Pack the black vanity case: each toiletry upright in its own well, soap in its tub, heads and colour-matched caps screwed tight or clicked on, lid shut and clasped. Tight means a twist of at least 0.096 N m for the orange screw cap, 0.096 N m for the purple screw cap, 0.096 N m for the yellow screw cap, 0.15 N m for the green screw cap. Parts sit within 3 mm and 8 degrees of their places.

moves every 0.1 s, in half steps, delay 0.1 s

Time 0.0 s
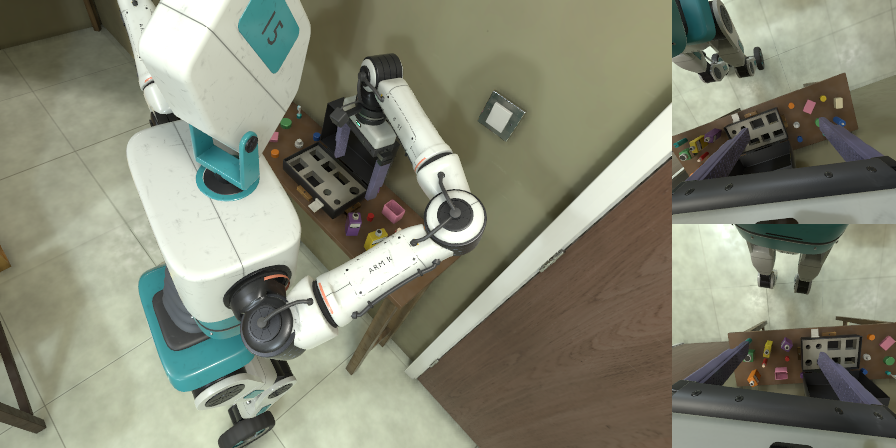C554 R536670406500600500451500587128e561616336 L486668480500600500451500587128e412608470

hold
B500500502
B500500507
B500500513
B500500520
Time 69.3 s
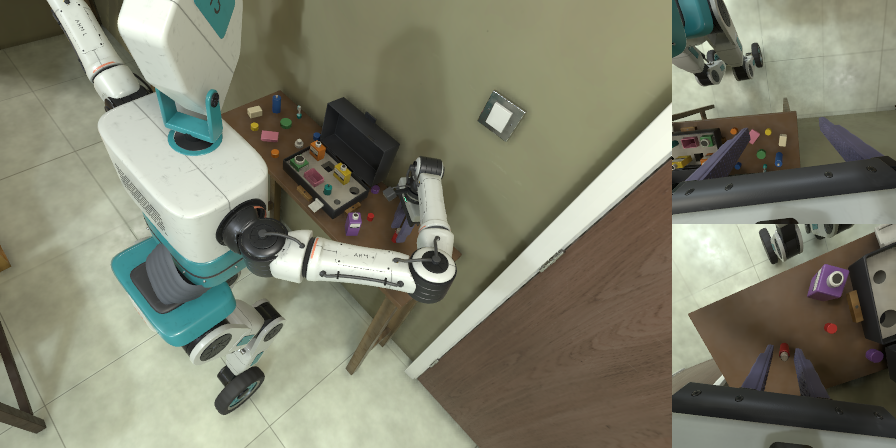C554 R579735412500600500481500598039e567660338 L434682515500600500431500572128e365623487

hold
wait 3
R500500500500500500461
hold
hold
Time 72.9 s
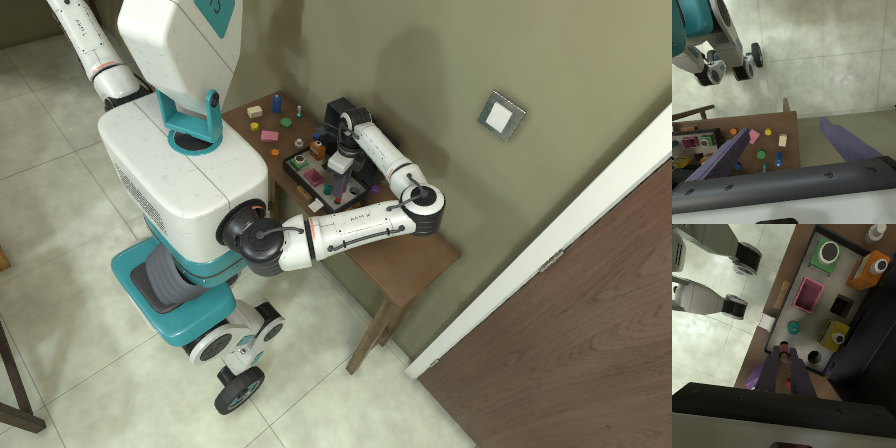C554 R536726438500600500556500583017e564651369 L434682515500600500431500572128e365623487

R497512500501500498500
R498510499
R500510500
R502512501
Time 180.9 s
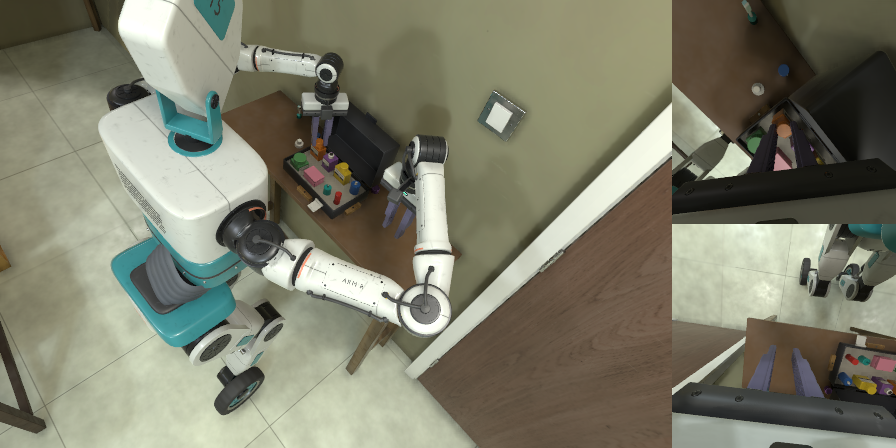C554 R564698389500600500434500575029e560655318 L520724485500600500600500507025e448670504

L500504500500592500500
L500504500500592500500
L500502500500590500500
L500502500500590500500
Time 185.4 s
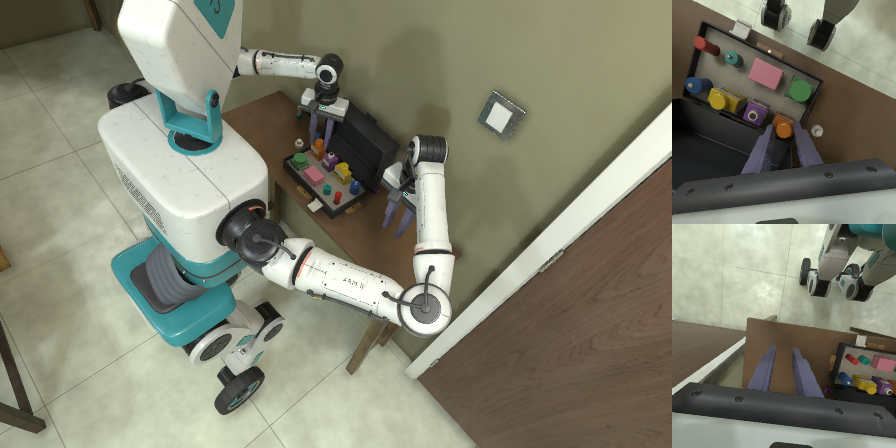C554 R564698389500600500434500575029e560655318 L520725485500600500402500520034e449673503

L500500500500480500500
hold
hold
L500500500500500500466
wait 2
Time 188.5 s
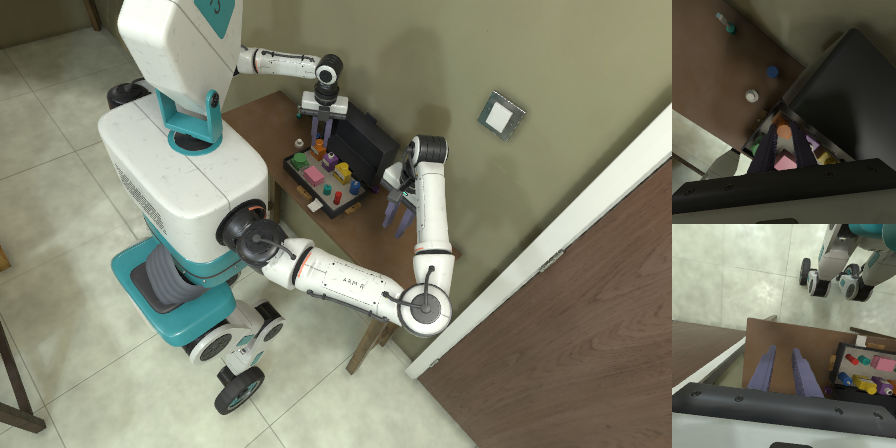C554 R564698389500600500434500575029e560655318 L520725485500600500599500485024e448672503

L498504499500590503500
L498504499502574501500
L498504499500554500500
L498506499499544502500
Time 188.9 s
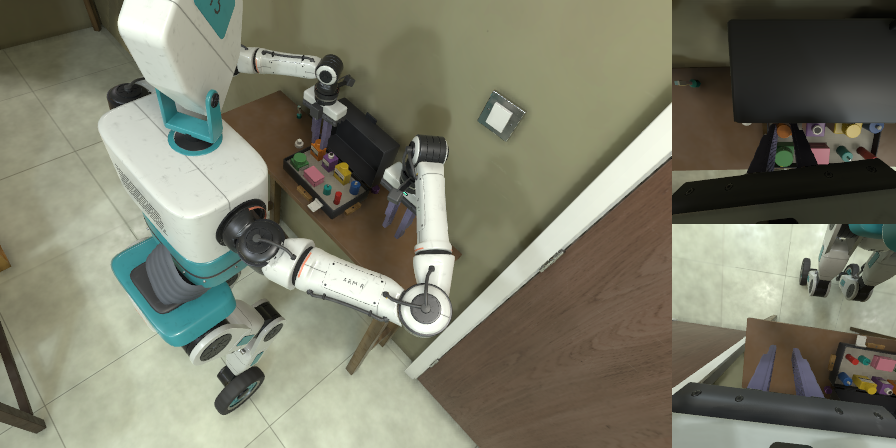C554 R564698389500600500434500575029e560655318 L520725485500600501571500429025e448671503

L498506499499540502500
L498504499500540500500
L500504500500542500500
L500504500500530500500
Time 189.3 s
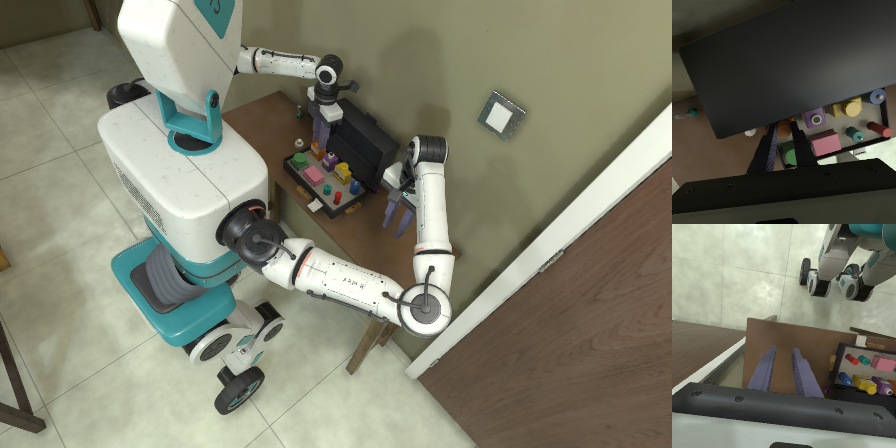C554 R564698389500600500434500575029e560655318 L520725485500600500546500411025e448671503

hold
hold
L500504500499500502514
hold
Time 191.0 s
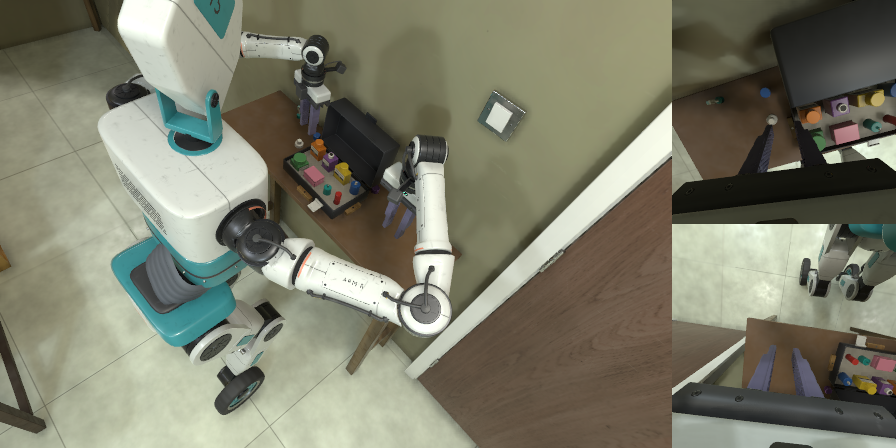C554 R564698389500600500434500575029e560655318 L509721498500600500556500417039e436667510

L483558517500492500500
L492550507
L499538502
L500520500
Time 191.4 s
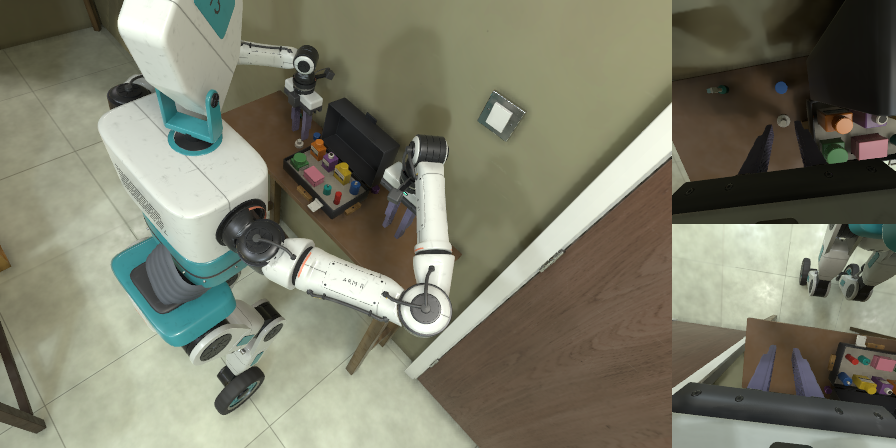C554 R564698389500600500434500575029e560655318 L504733502500600499563499423039e430673512

hold
hold
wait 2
L500508500502498501500
L501518498
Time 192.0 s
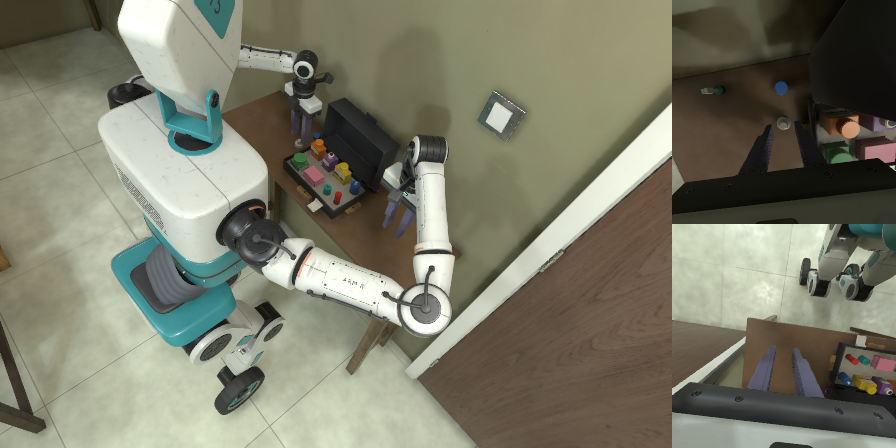C554 R564698389500600500434500575029e560655318 L504735502500600499563500422039e430674511

L501530498501498498500
L500536500
L499530502
L502520501
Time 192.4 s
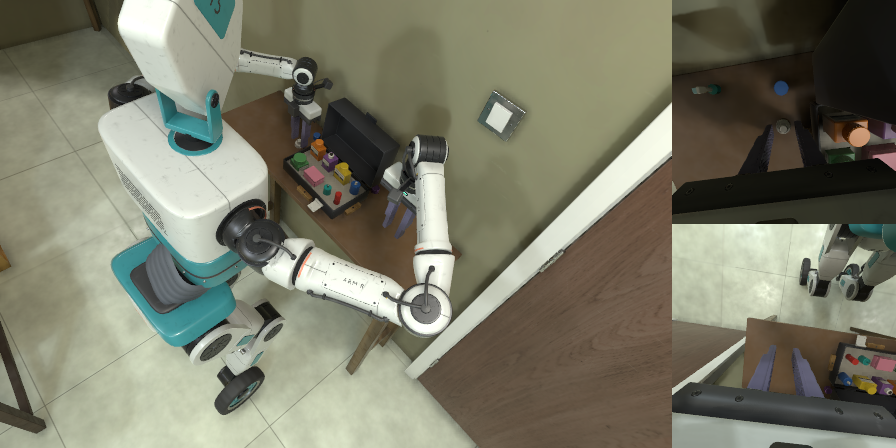C554 R564698389500600500434500575029e560655318 L504741502500600500564500423039e430677511

L500512500
hold
hold
hold
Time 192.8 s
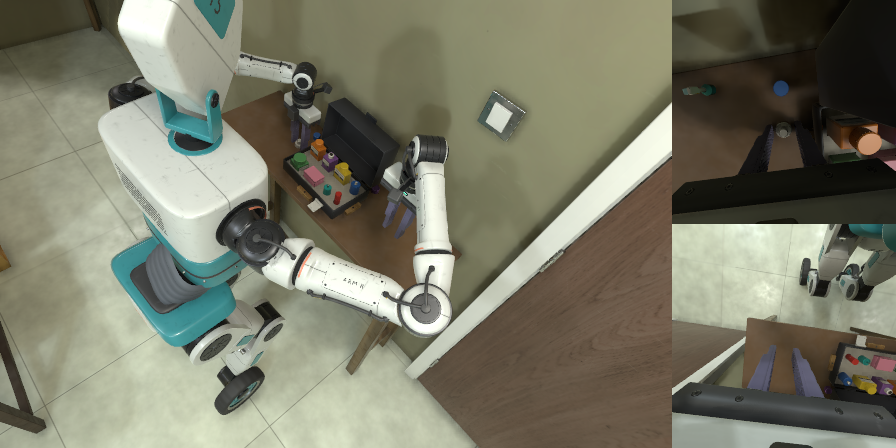C554 R564698389500600500434500575029e560655318 L504744502500600500564500423039e430678511

hold
L500500500500500500461
hold
hold
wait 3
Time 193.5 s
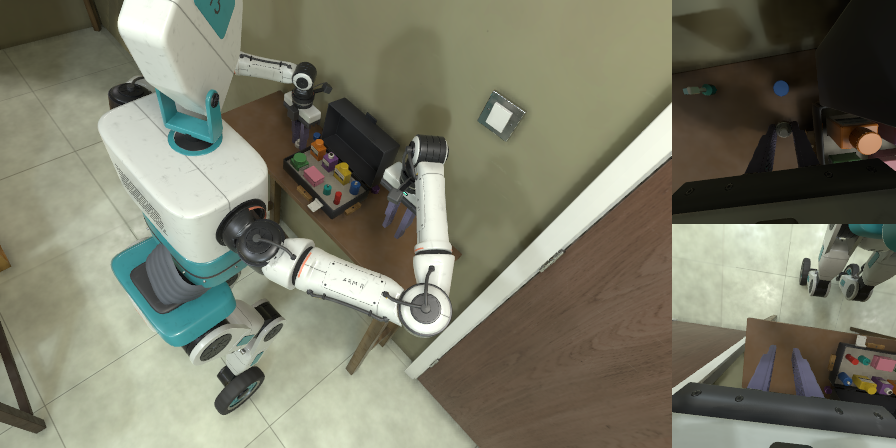C554 R564698389500600500434500575029e560655318 L504744502500600500564500423027e430678511

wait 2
L500484500
L500464500
L500438500
L503418497e509458502
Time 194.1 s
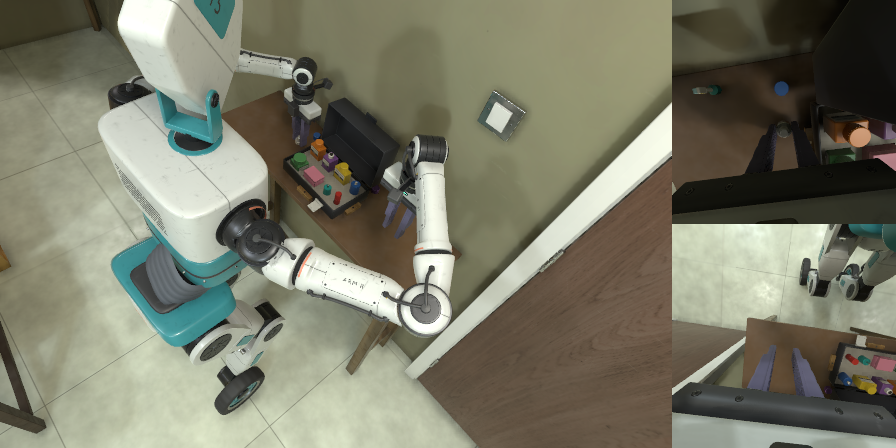C554 R564698389500600500434500575029e560655318 L504739502500600501564500423027e430677511

L511408486e520450498
L523414472499504502500
L542440452499508502500
L558466431500510500500
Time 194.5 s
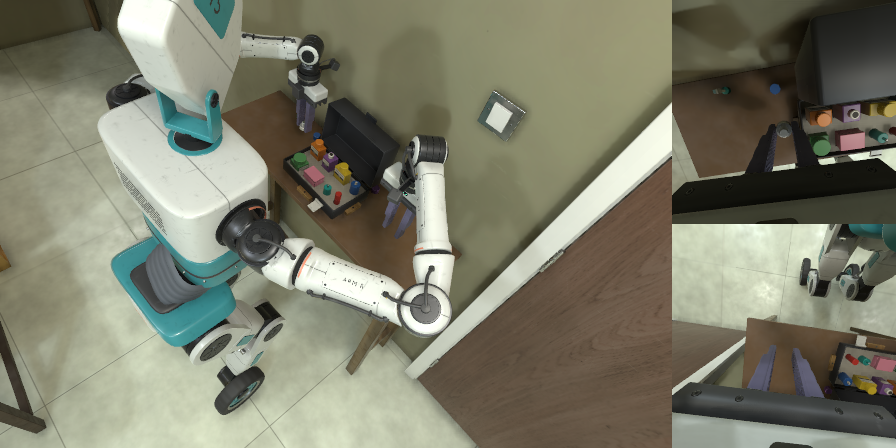C554 R564698389500600500434500575029e560655318 L508720498500600500563500422027e434667511

L566486422502510501500
L569492422500512500500
L570496420500514497500
L568496419500514497500
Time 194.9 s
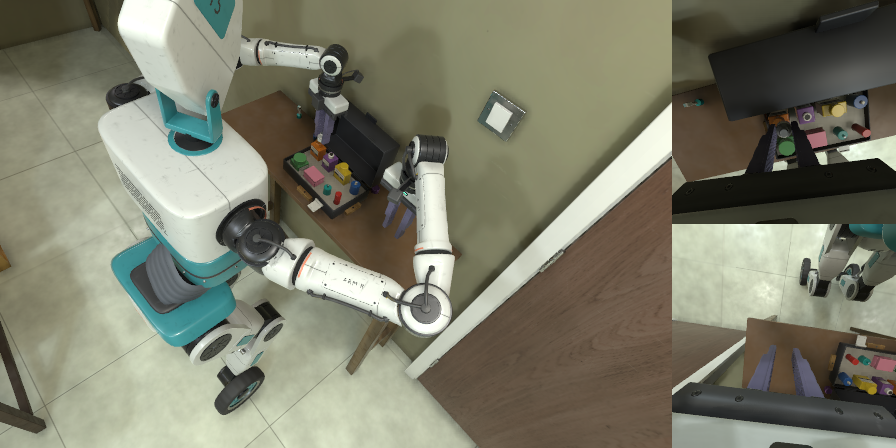C554 R564698389500600500434500575029e560655318 L523716481499600500556501417027e451664502

L568496419501514498500e570486436
L570496420501514498500e564482431
L569496422500512497500
L565500424500510497500
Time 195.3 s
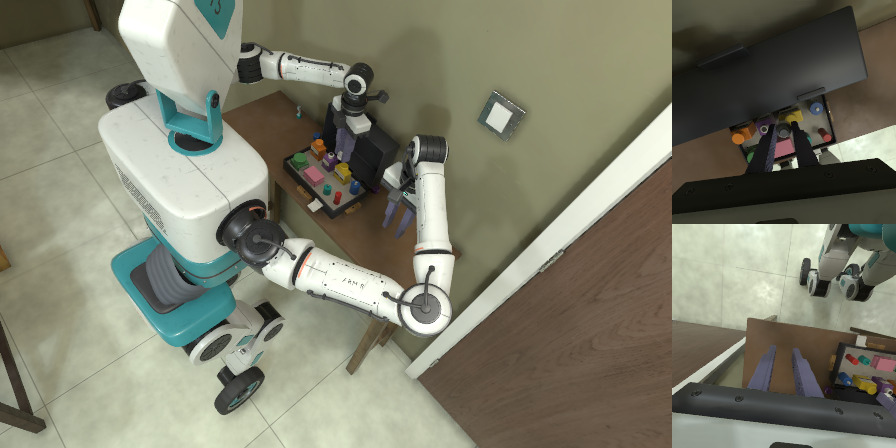C554 R564698389500600500434500575029e560655318 L536716465499600500548501412027e466662488

L553516438501508498500
L539530455501506498500
L522538476
L509536492
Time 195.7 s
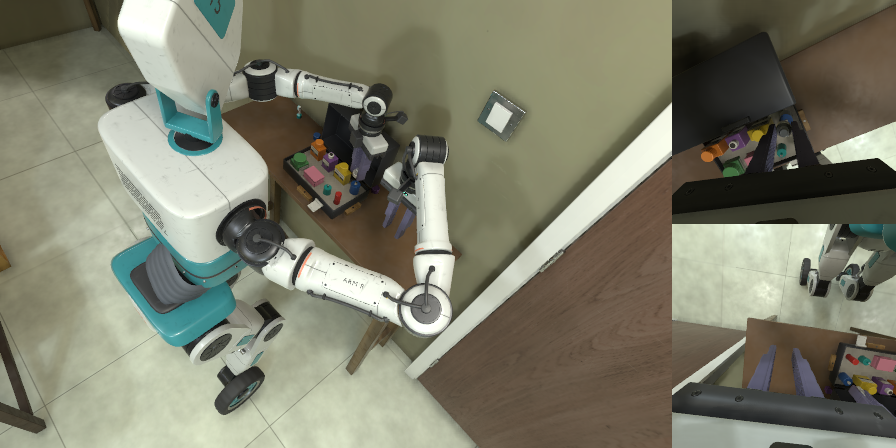C554 R564698389500600500434500575029e560655318 L548720451500600501542501409027e477662472

L503520500498500499500
hold
hold
hold
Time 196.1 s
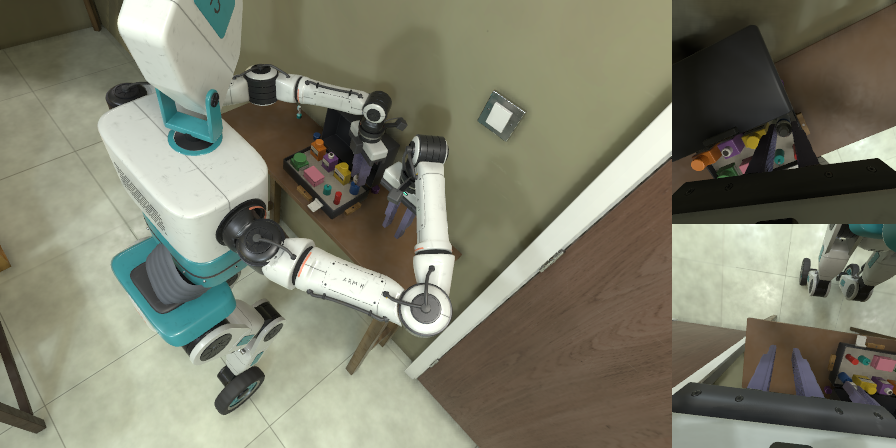C554 R564698389500600500434500575029e560655318 L549723450500600500541500409027e477664471

hold
L497504500
L497508500
L497510500
L497510500
L498512499
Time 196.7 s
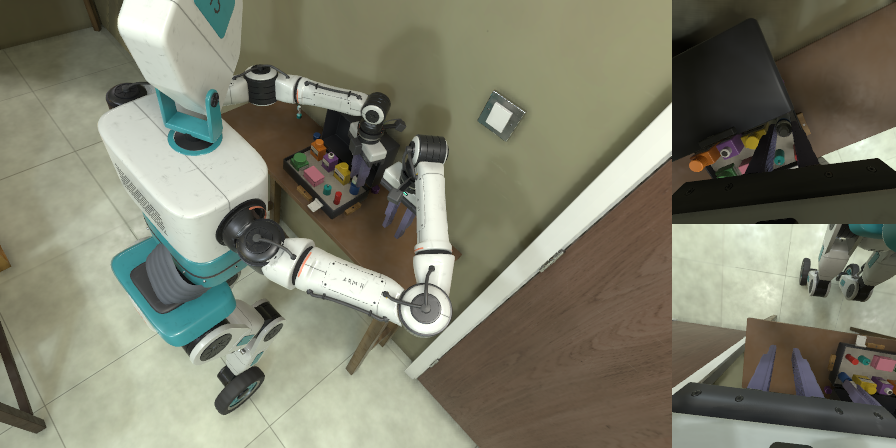C554 R564698389500600500434500575029e560655318 L549725450500600500542500409027e477665472

L500512500
L500512500
L500514500
L500516500
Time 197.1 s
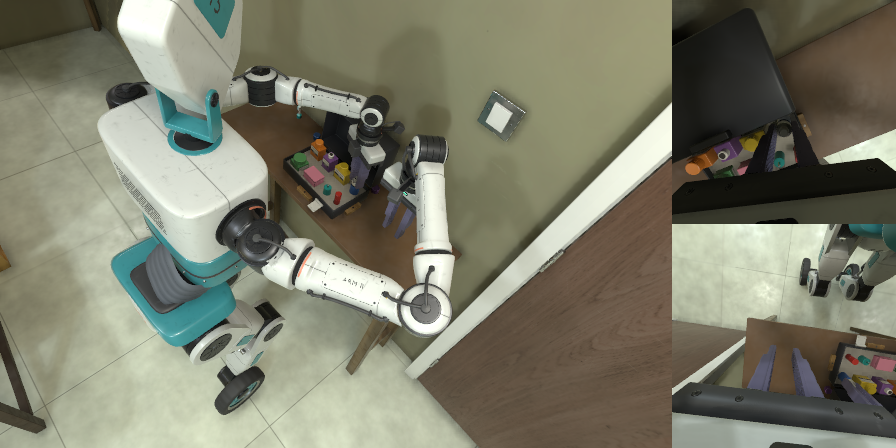C554 R564698389500600500434500575029e560655318 L549727450500600500542500409027e477667472

L500520500
L500522500
L499526502
hold
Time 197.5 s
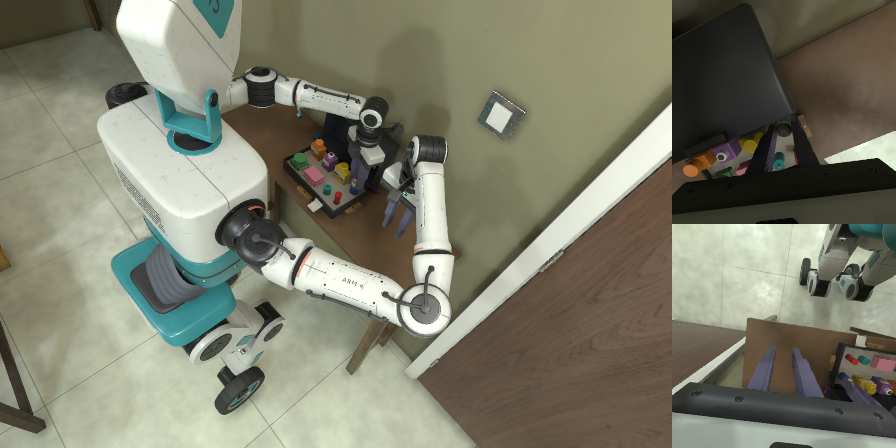C554 R564698389500600500434500575029e560655318 L549728450501600500542500409027e477667472

hold
L500518500
L500512500
L500508500
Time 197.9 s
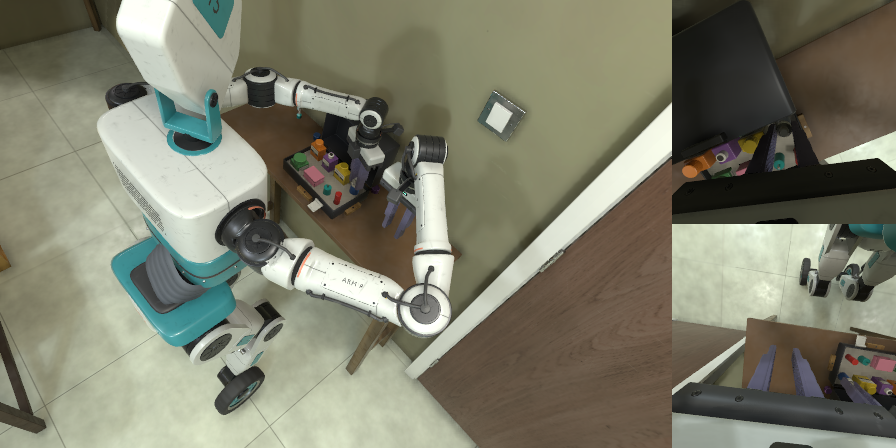C554 R564698389500600500434500575029e560655318 L549728450501600501542500409027e477667472

L500504500
hold
L500502500
hold
hold
L500502500500500500511
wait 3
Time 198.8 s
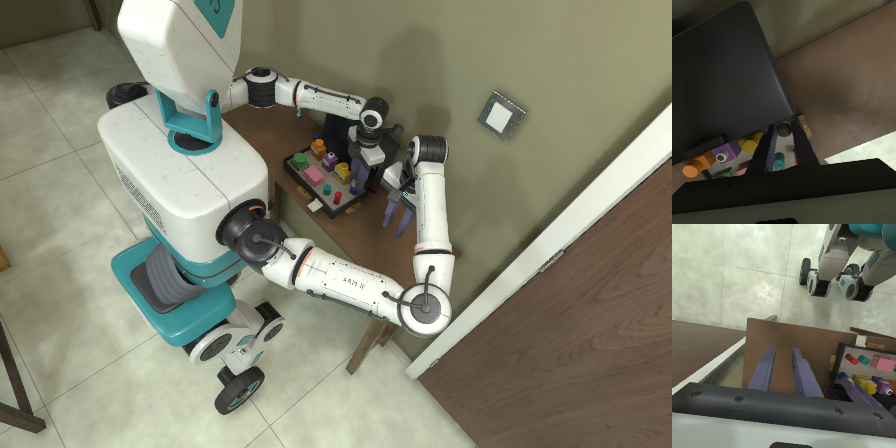C554 R564698389500600500434500575029e560655318 L549728450500600500542500409027e477667472

L500502500
hold
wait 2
L500484500
Re500500500 L499466502e500476500
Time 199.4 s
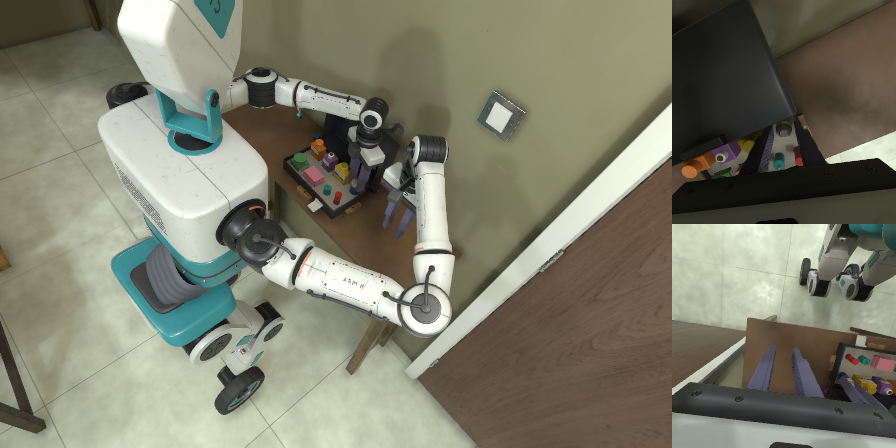C554 R564698389500600500434500575029e560655318 L549728450500600500542500409038e477668472

L491446508500492500500e494468511
L480436522500482503500e486468520
L460452543497464503500e471476549
L444476560497444503500e455494572
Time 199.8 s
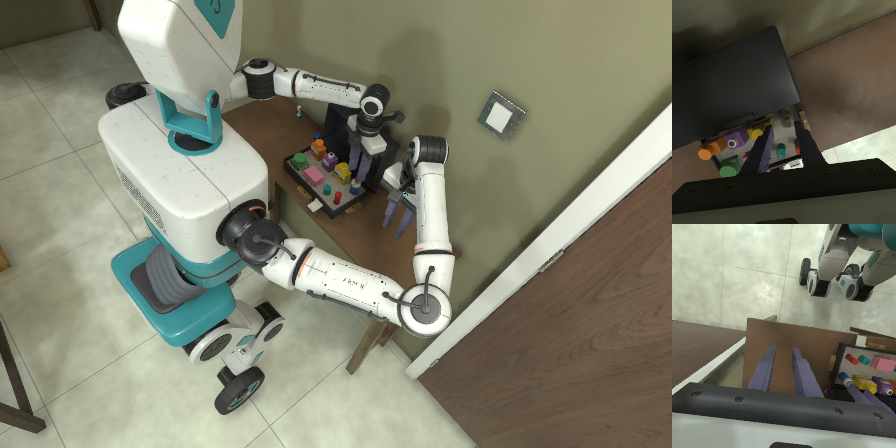C554 R564698389500600500434500575029e560655318 L546718453500600501548500412038e475662474

L432494574497428503500
L430504574496416505500
L432508571493410505500
L436508569495410503500
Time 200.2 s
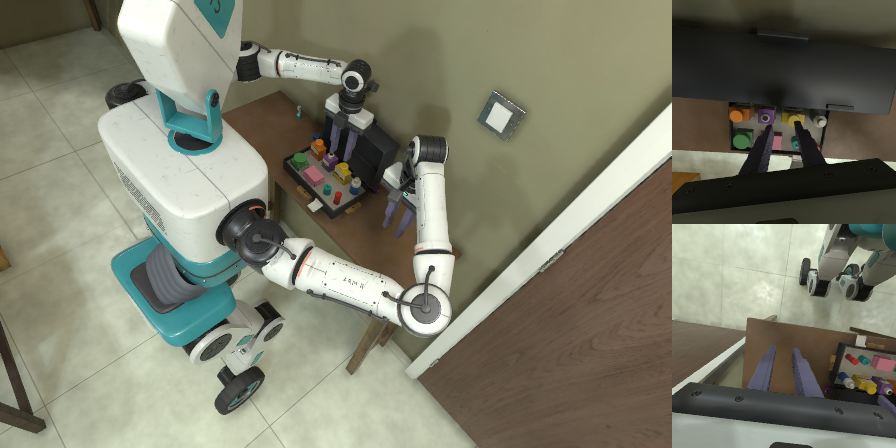C554 R564698389500600500434500575029e560655318 L535714465499600499580500440038e463662491

L441506566495410503500e432514555
L444506563493410502500e431506550
L450506565494410501500
L455508569494408501500
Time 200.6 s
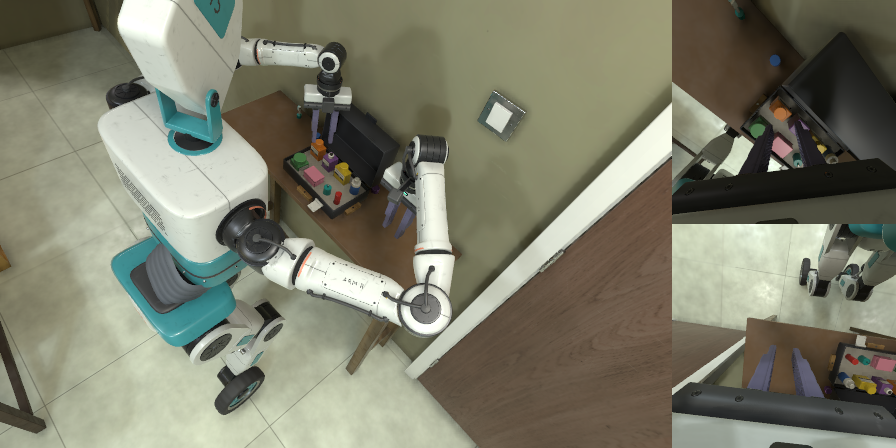C554 R564698389500600500434500575029e560655318 L520716482501600493599499514038e448666504

L460506571496408499500
L465506575497410497500
L470506581497410497500
L475506588495410496500
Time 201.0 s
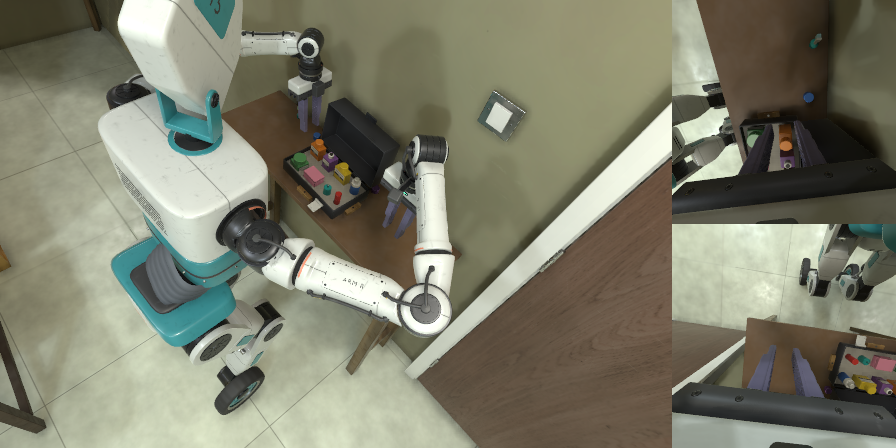C554 R564698389500600500434500575029e560655318 L510717498508599493567500574038e433669511

L480506595498410496500e454498512
L483506600500412497500
L486506602501418496500
L486510602501426496500
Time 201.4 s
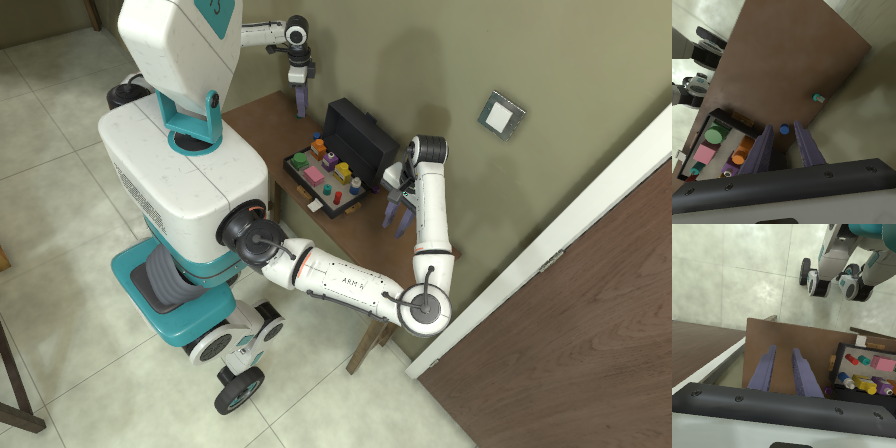C554 R564698389500600500434500575029e560655318 L505719518514599499504500600038e423669514

L486524584501444496500
L491536559501462498500
L495542532503480500500
L500536510
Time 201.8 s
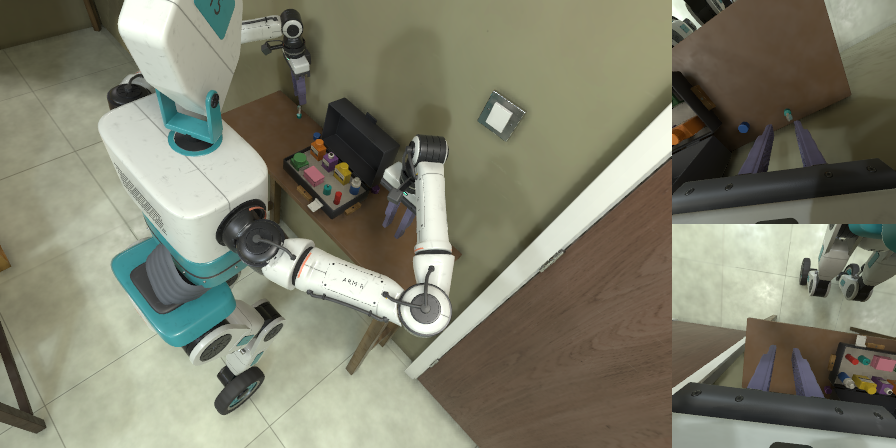C554 R564698389500600500434500575029e560655318 L503724537515599506461501592038e421671514

L500520500
hold
L500500500
hold
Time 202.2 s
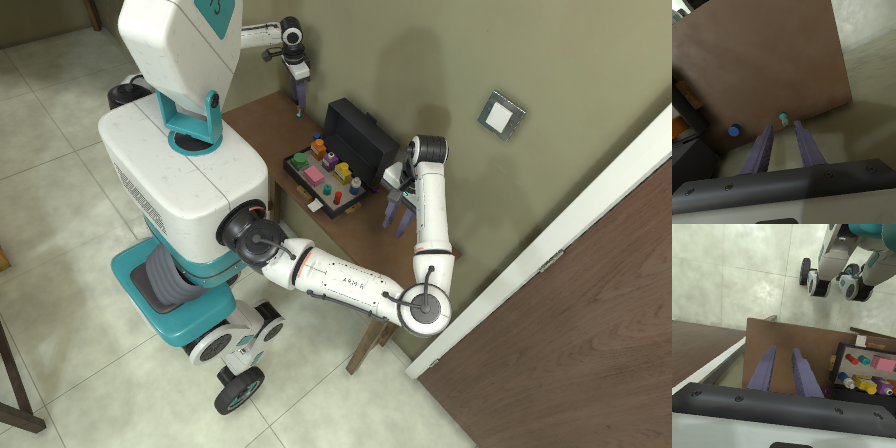C554 R564698389500600500434500575029e560655318 L503729538515599507458500591038e420673514

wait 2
L501514498500500500495
L503532500
L503550500
L501558498e497520497
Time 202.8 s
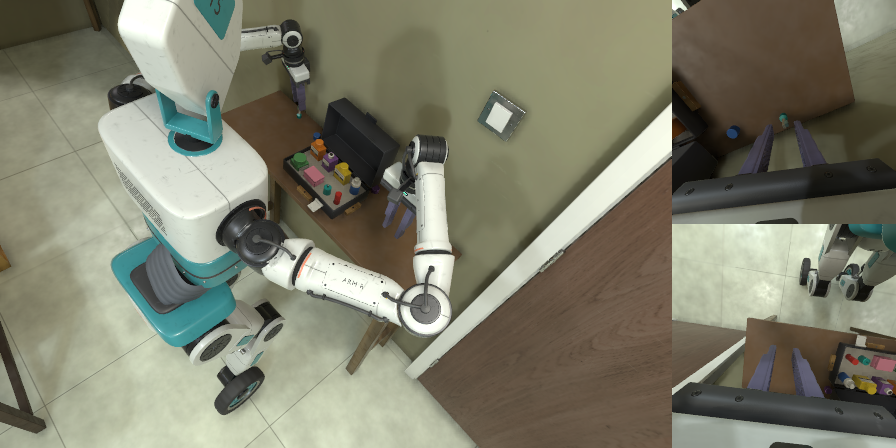C554 R564698389500600500434500575029e560655318 L503732538515599507458500591038e420675514

L498552499e496512499
L499536502e498512499
L499520502
hold
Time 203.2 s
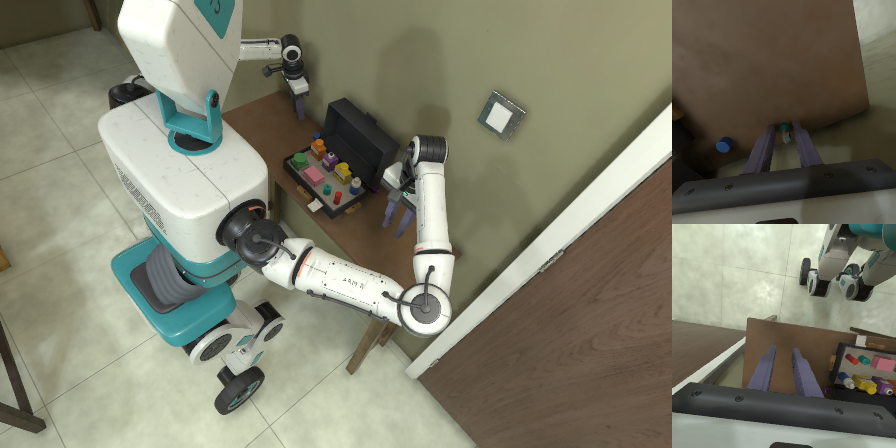C554 R564698389500600500434500575029e560655318 L503742538515599507458500591033e420678513

hold
hold
hold
L500500500500500500466
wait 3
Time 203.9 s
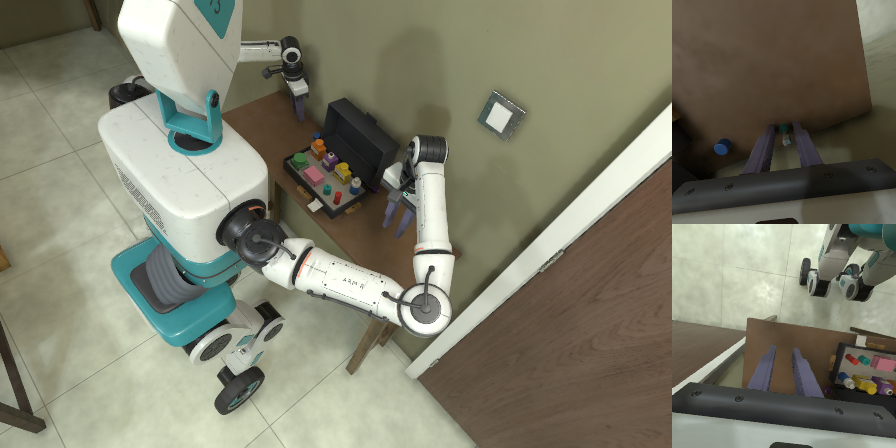C554 R564698389500600500434500575029e560655318 L503743538515599507458500591033e420679513

hold
hold
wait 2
L500484500
L501466498
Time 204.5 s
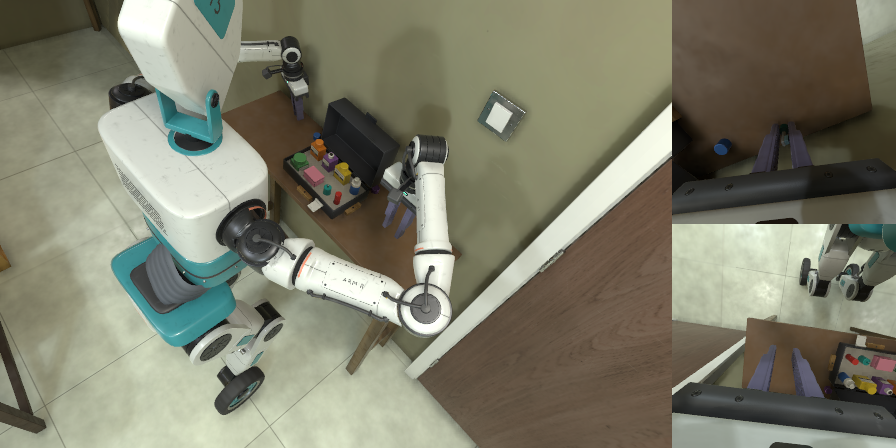C554 R564698389500600500434500575029e560655318 L503743538515599507458500591017e420679513

L499444489
L497434472499498502500
L496442445499496502500
L493462420499496502500
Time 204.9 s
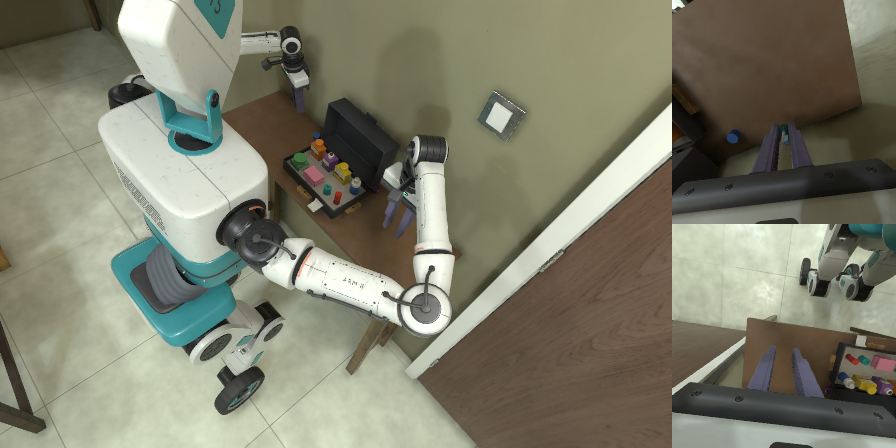C554 R564698389500600500434500575029e560655318 L503732535515599508458500591017e419675514

L492478406498494499500e487494503
L492488398497492500500e493492502
L492494396499492502500e506498499
L494494397499492502500
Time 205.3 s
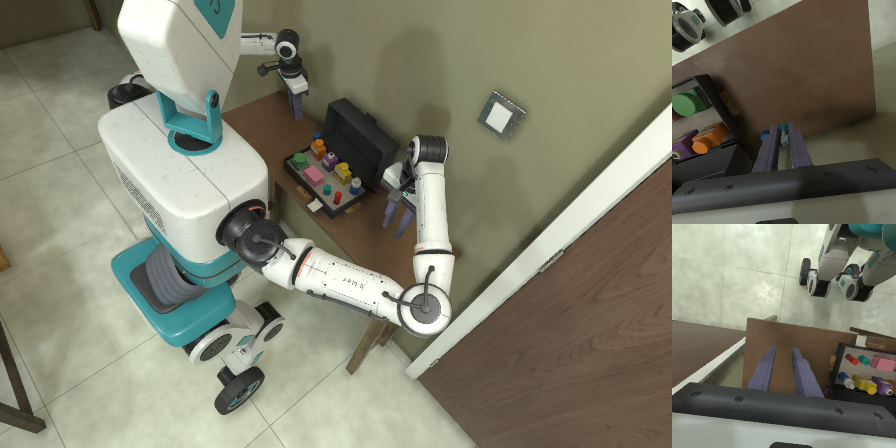C554 R564698389500600500434500575029e560655318 L501726515515598508454500589017e417673514

L501492398497492500500
L508494398497492500500
L518494399499490502500
L528492402499490502500
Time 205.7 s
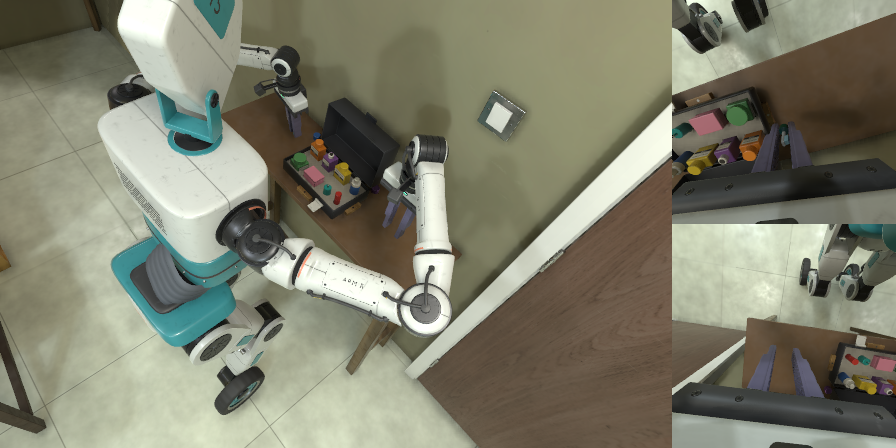C554 R564698389500600500434500575029e560655318 L501725493515598509448500585017e423674513

L540492406497492500500
L547492410498492499500e585490466
L554492415500492500500e584488460
L558492416500492500500e586488451
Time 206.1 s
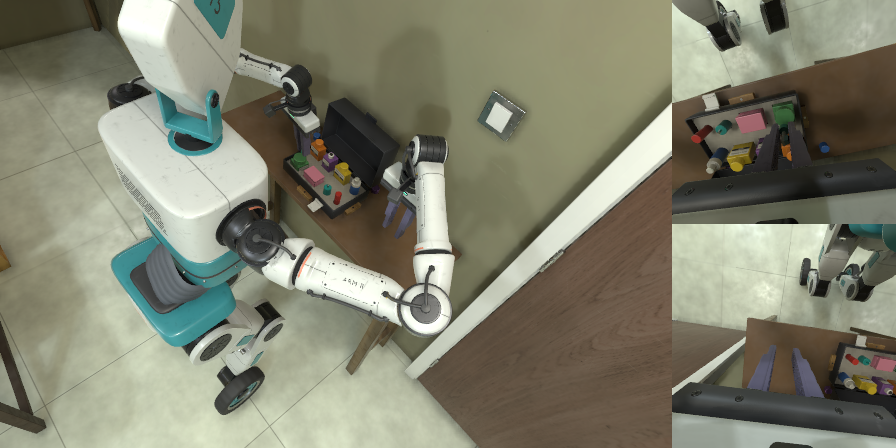C554 R564698389500600500434500575029e560655318 L509723472513599510442500581017e440673508

L560492417498492499500
L557492420498494499500
L547494435
L536500452500498497500
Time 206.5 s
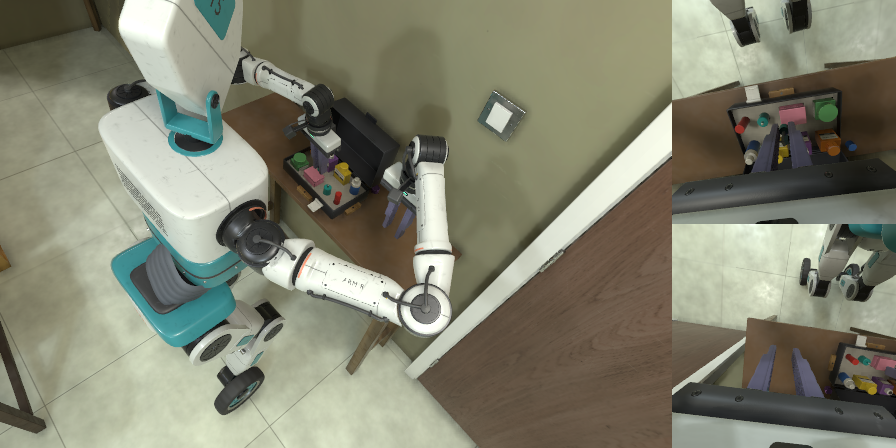C554 R564698389500600500434500575029e560655318 L521721456512599510437500578017e459670495

L521512471
L507522488
L501516498
hold
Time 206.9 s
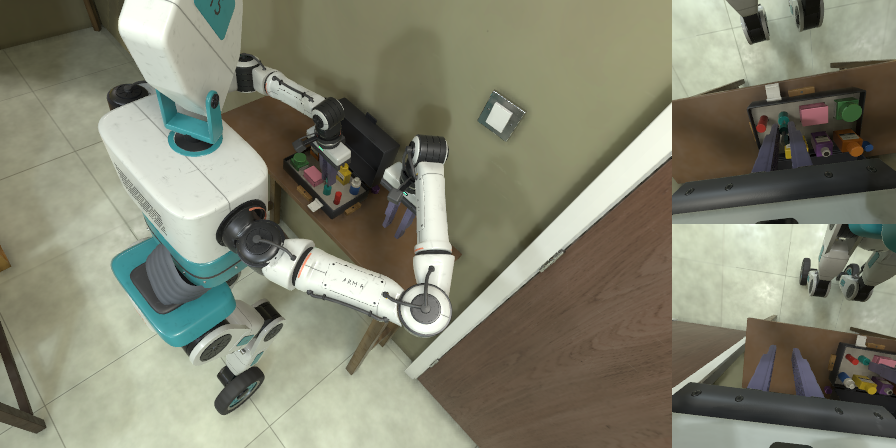C554 R564698389500600500434500575029e560655318 L527723447513599511436500577017e465671490

L500502500
hold
L500500500
hold
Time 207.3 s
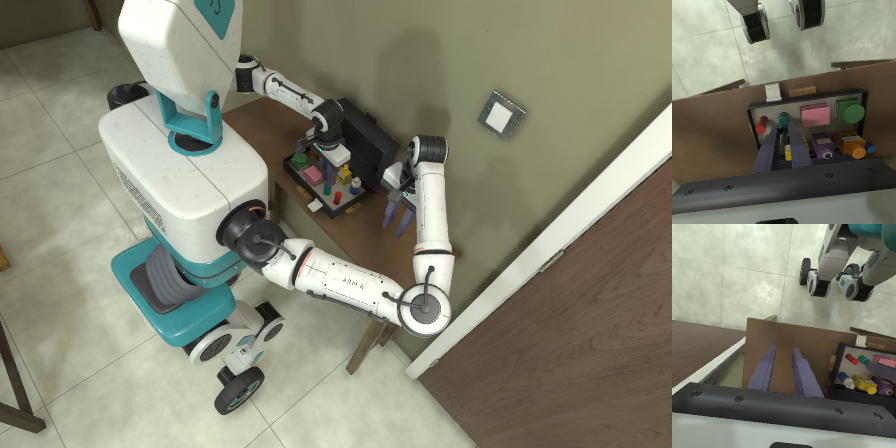C554 R564698389500600500434500575029e560655318 L528724447513599510436500577017e464672490

hold
L500502500
L500506500
L500510500
L500512500
L498512499
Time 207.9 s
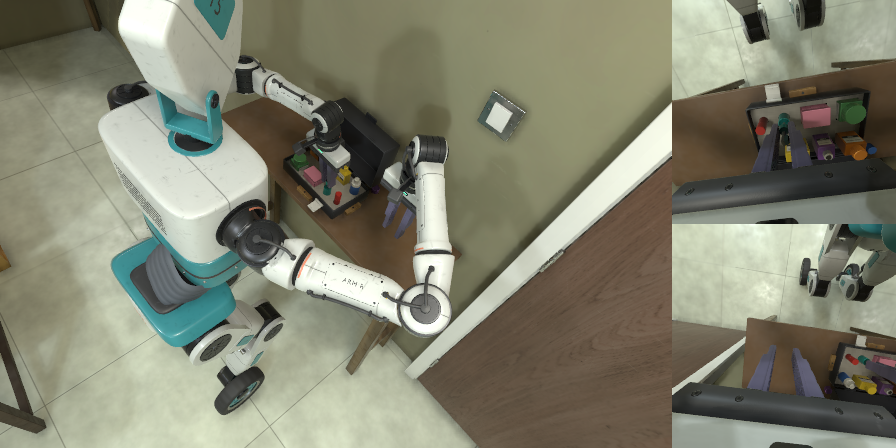C554 R564698389500600500434500575029e560655318 L528725447513599510436500577017e464672490

L500512500
L500512500
L500512500
L500512500
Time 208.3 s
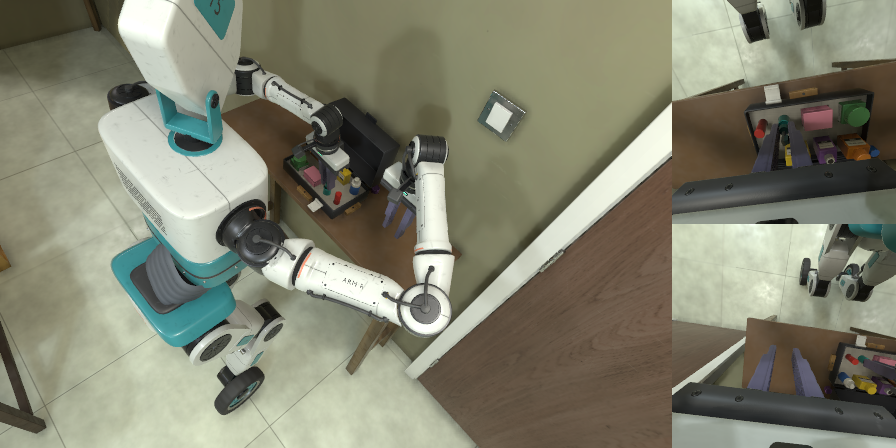C554 R564698389500600500434500575029e560655318 L527728447513599511436500577017e464674490

L498516499
L498520499
L498522499500500503500
L497524500
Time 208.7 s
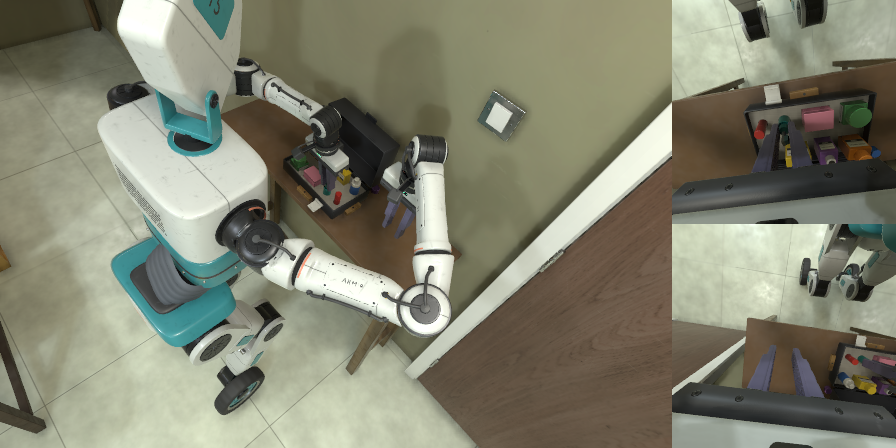C554 R564698389500600500434500575029e560655318 L528729447514598511436500577017e464674490

L497520500
hold
L497516500
L497512500
L497506500
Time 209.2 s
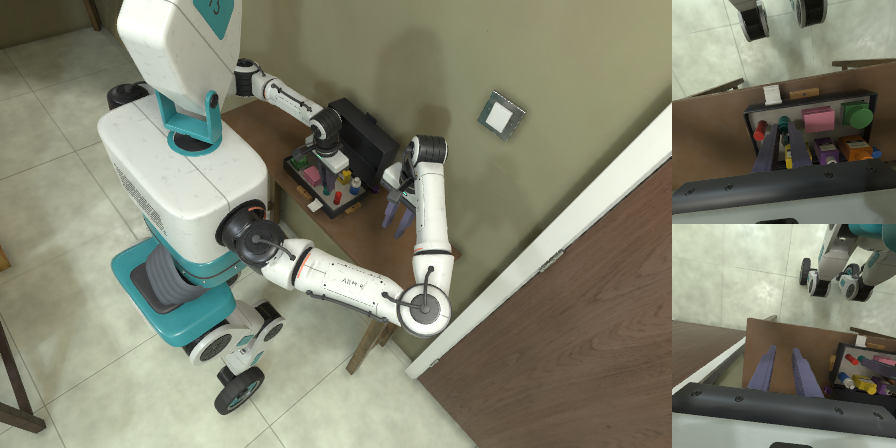C554 R564698389500600500434500575029e560655318 L528730447514598511436500577017e464675490

L499502502
hold
L498502499
hold
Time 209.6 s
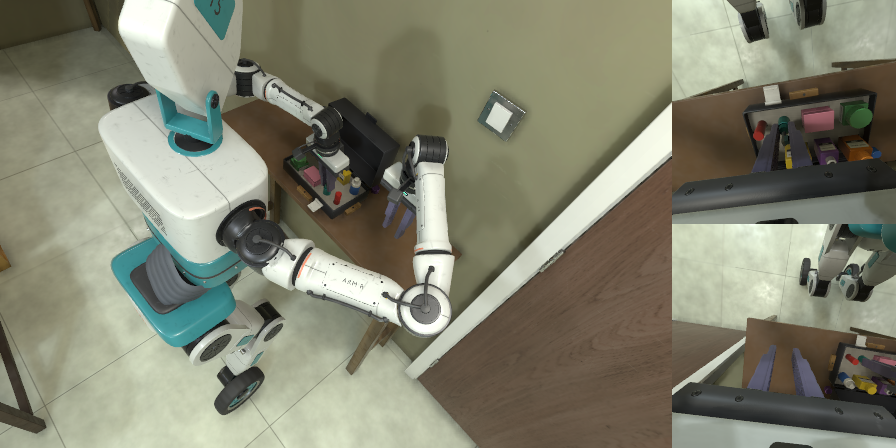C554 R564698389500600500434500575029e560655318 L528730447513599511436500577017e464675490

hold
L500502500500500500517
hold
hold
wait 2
